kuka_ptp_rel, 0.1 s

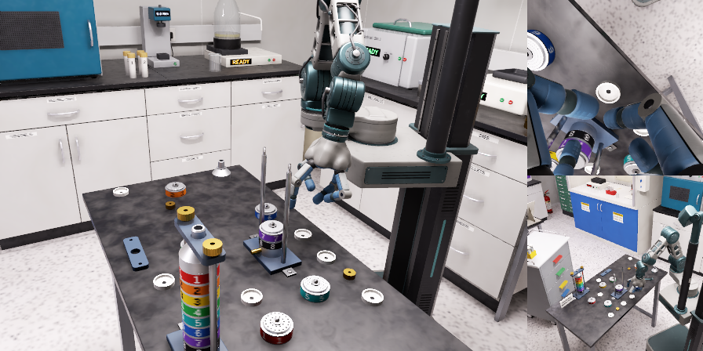R joints 7 -95 16 128 12 32 -31, 292 303 90, 17 7 -98, -40 92 0, 47, tips 0 -33 128, -4 0 147, 0 33 127, -76 0 158. Torso joints 579. Base. Camera 539 1201 573, -11 -90 -42, -99 11 4

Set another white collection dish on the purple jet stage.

PTP_REL {A1 0.00, A2 0.03, A3 0.18, A4 0.02, A5 -0.04, A6 -0.20, A7 0.03}
